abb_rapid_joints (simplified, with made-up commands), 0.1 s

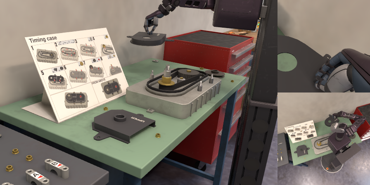R joints 20 75 -28 125 50 -61 48, 444 -279 224, 4 9 -100, 100 1 4, 3, tips 13 30 104, 20 46 106, 5 46 105, -8 36 47, -18 35 43. Torso joints 821. Base. Camera 68 1286 455, 24 -91 -33, -96 -28 7
MoveAbsJ [20.3,74.9,-28.0,125.3,50.0,-60.6,48.0], v10, fine, tool0;
g_MoveTo 3.2;
Set_thumb [12.7,30.1,103.9];
Set_index [20.0,45.7,105.7];
Set_middle [5.3,46.0,105.0];
Set_ring [-8.2,36.2,46.9];
Set_little [-18.5,35.5,42.6];
Set_torso [821.2];
Set_base [0.0,0.0,0.0];

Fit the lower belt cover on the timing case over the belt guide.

MoveAbsJ [19.9,75.9,-27.4,126.2,49.7,-61.3,50.5], v60, fine, tool0;
g_MoveTo 0.0;
Set_thumb [20.4,72.1,73.8];
Set_index [13.3,19.8,90.3];
Set_middle [3.4,25.1,90.1];
Set_ring [-8.3,36.3,46.7];
Set_little [-18.0,34.6,43.3];
